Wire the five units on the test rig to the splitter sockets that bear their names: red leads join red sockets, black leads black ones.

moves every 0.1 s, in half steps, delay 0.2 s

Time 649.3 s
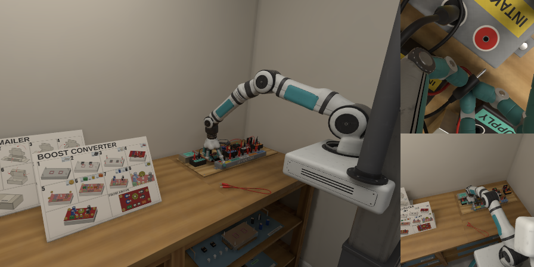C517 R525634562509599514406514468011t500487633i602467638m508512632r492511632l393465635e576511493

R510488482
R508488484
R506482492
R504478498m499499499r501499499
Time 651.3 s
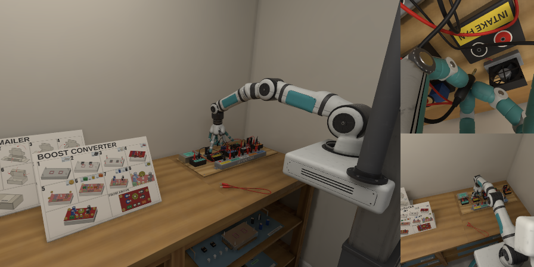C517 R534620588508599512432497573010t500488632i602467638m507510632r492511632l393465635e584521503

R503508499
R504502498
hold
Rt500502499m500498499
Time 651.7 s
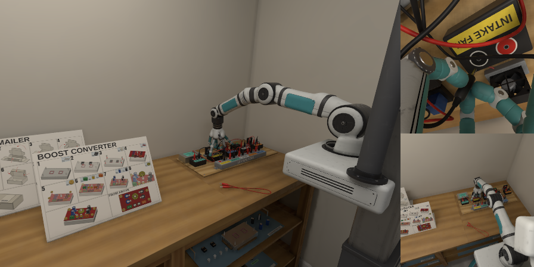C517 R535626589508599512432496574010t500488632i602467638m507510632r492511632l393465635e583525503

hold
hold
hold
hold
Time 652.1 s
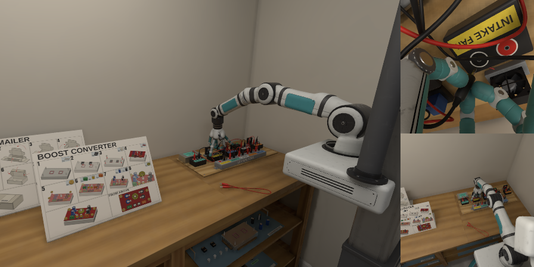C517 R535626589508599512432496573010t500488632i602467638m508510632r492511632l393465635e584525503

hold
R498504492502500489500
R495510487502502482500
R492514490502502487500
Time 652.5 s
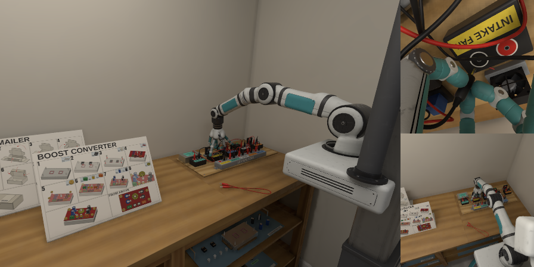C517 R535626589508599512432496573010t500488632i602467638m508509631r492511632l393465635e583525503

R496510495501500496500
R502506497m499500500
R502502497
R499500497
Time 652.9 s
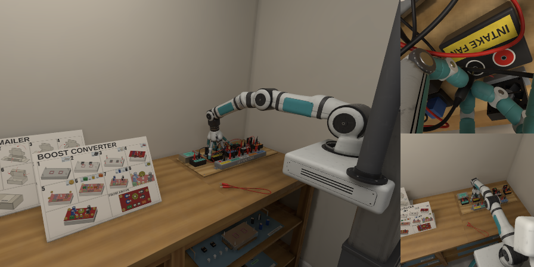C517 R533629587516598513433502574010t500488632i602467638m508509631r492511632l393465635e580531502

R498500496
R497500493501500506500
R496500492501500513500
R497500493500498514500
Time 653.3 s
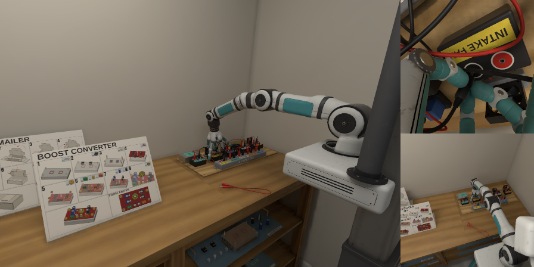C517 R533630587516598513433501574009t500488632i602467638m507510632r492511632l393465635e580532502

R499500494499498512500
R501500496500500507500
hold
hold
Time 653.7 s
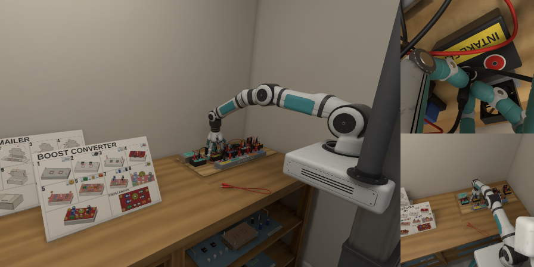C517 R531630585508599513432496573009t500489632i602467638m507509631r492512632l393465635e581525502

hold
hold
hold
hold
hold
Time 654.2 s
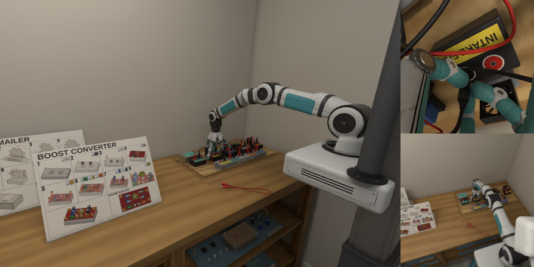C517 R531630585507599513432495573009t500489632i602467638m507509631r492512632l393465635e582525502

hold
Rt500503498i501499499m499499499
R503500499t500506495i499500500m497497497r504495496
R504502501t500510492i497501502m495493494r506491493l502501502
R503504499t500512491i494502504m494492493r507489492l504502503
R503506499t500512491i494502504l505502504
R501508498i493502504l504502503
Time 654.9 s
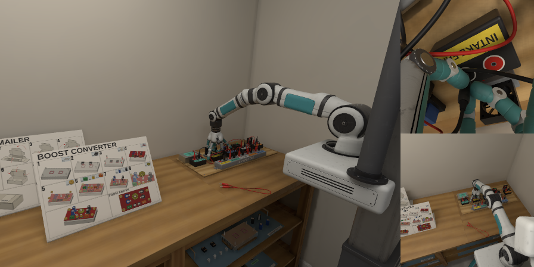C517 R531630585507599513432495573008t500489631i601467638m507508630r492512632l394465635e582525502

R501508498t500512490i494502503l505502503
R500508500i495502503r507489491l503501502
R503504499i496501502l504501502
R503504499l505501503
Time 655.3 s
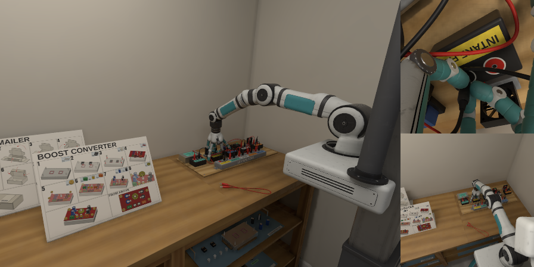C517 R531632585507599513432495573007t500489632i593470643m507508630r493512632l399467639e582526502

R503504499
Rl505502503
hold
hold
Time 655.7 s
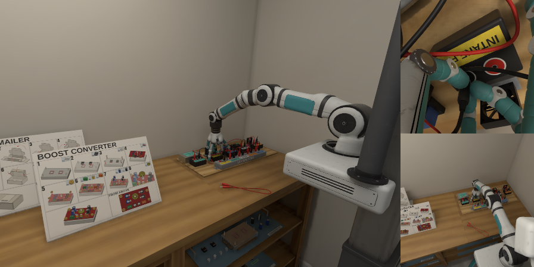C517 R531632585507599513432495573007t500489632i590471645m507507630r493512632l404468642e582526502

hold
R503500499
Rr506489491
Rt500508493i506498497m496497496r504492494l496499497
Rt500499498i515495491m500503500r499498498l489496493
Rt500493500i515495490m504507502r496502500l484495489
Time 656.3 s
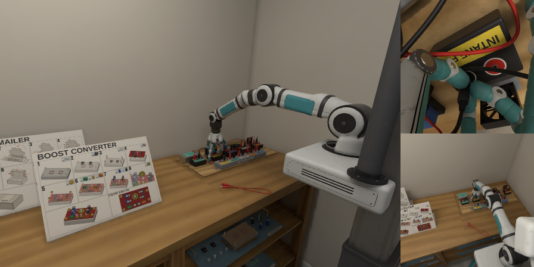C517 R531632585507599513432495573007t500489632i590471645m507507630r493512632l407470644e582526502

Rt500492501i513496491m504508503r495503501l484495488
Rt500492502i511496491r496504502l491497492
Ri508498494l495498495
Ri507498494r500501500
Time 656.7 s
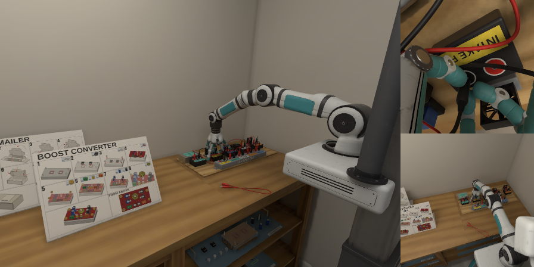C517 R531632586507599513432495573016t500484632i604466636m509512632r491513632l393465634e582527502

R502494497i507498494
R504480498l499500499
R506466499i507498494
R506462499t500501500i508499493
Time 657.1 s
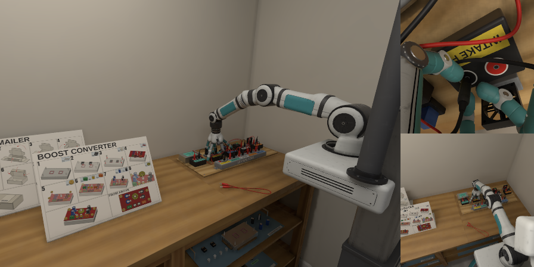C517 R532632586507599514432495573023t500480633i608465634m511515633r489515633l388463629e582526502

R506470499i502500498
R503482499t500502500i499500501
hold
hold
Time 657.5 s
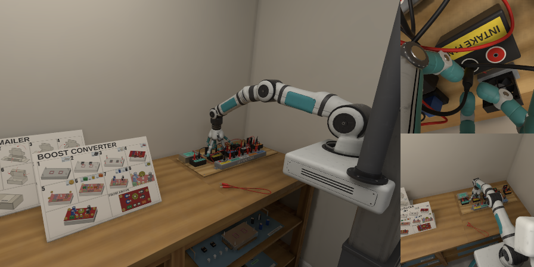C517 R532626586507599513432495573022t500480633i615463627m511515633r489515633l387463629e582521502

hold
R503500502
R504502505t500502500m499498500r501498500
R504502505t500505500m497496500r503496500
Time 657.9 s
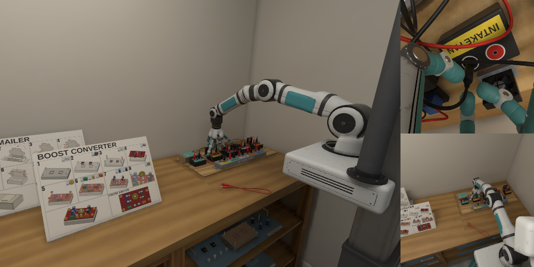C517 R532625586507599513432495573021t500482633i613463629m511515633r489515633l387463629e582521502

R504500501t500505500
Rt500505500m497495500r503496500
Rt500505500m497495500r503496500
Rt500505500m497495500r503496500
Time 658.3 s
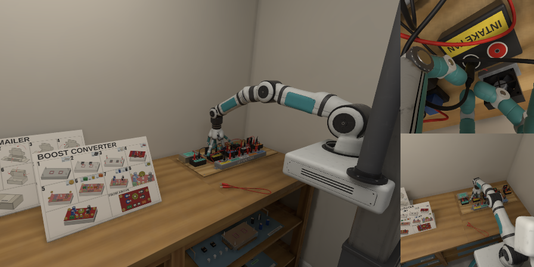C517 R532626587507599513432495573013t500486633i613463629m509512633r491512633l387463629e583522502

Rt500500499m498497500r503496500
Rm499499498r503495499
Rt500499499r504495501
Rt500503499m497497497r501499498
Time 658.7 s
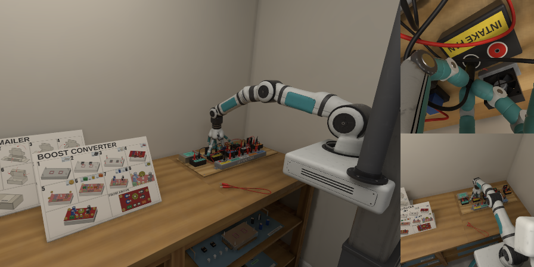C517 R532626587507599513432495573007t500488633i613463629m507509635r494508634l387463629e583522502

Rt500507496i498501502m495494495r503497495l503501503
Rt500510493i495502505m493492493r505494491l505502505
Rt500510492i493503506m492491492l506502505
R501502496i493502506l506502505
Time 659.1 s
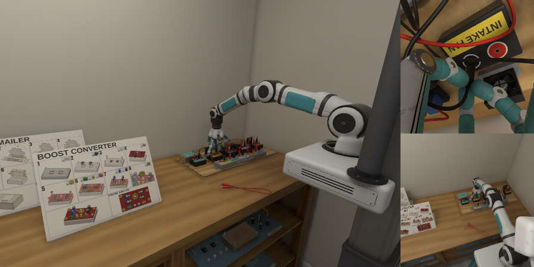C517 R532626587507599513432495573005t500489633i612463630m507509634r494506633l388464630e583522502

R501504496t500510492i494502505m492489491r507493493l506502505
R501508496t500511492i494502505m492488490r508492492l506502505
R502514497t500512490i494502504m491487488r508491490l506502504
R504520498i496501503l506502504
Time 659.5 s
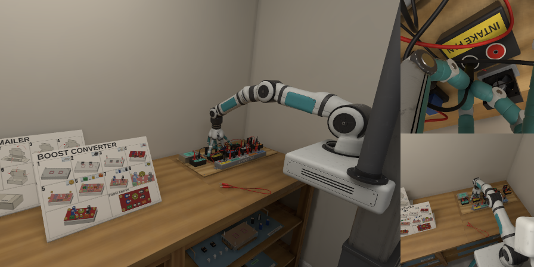C517 R532626586507599513432495573004t500490631i605466636m507509634r494506632l395466636e582522502

R507526497t500511491l506502504
R507532497i497501502l507502504
R504530498i499500500r508491491
R505530496
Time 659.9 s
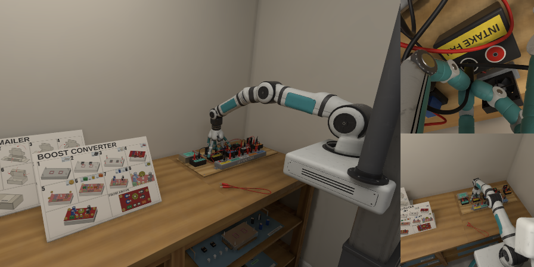C517 R532627586506599514432494573004t500491630i600467640m507509634r494506631l402468641e582523502

Ri499501500l504501502
Ri496502502l504501502
Ri494502503
R505526496i494502503
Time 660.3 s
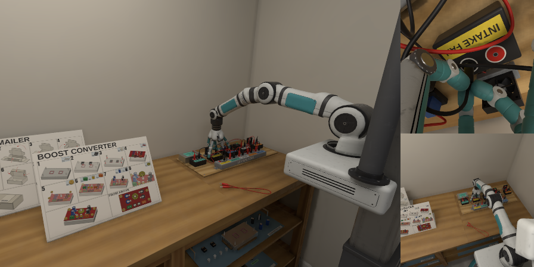C517 R532627586506599514432493573004t500490630i598468641m507509634r494506631l408470644e582524502

R505516496i494502503
R505504496t500511493m491488489
R504500498t500506496i504499498m494492492r505496495l495499497
R503498499t500497500i513496492m500501496r499504499l487496492
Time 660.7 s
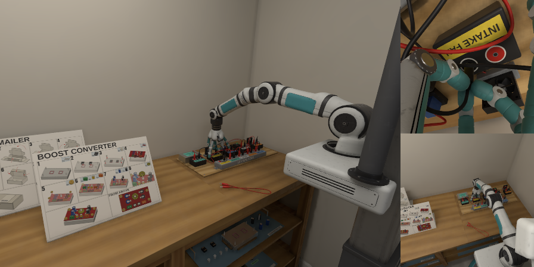C517 R532627586506599514432494573004t500490630i591471644m507509634r494506631l410471645e582524502

R502494501t500490502i521493486m504506498r495509501l483495490
R502488501t500497503m500501499r499504502l484495489
R503482499t500495502i512496491m502503501r498505502l487496490
R504478498t500496501m503504501r497504501
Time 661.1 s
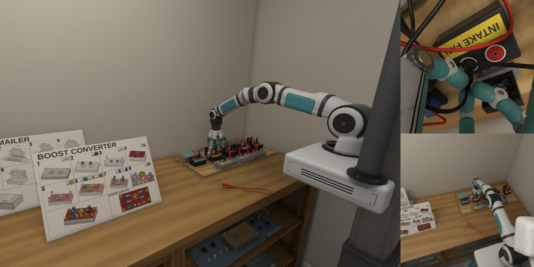C517 R532627587507599513432495573012t500485631i605466636m509511631r492511631l397467637e582524502

R502466497t500491500m505507500r495507500
R502454497t500490500m506509500r493509500
R501446498t500489500m507510500r493510500
R503450499t500490501m507509501r493509501
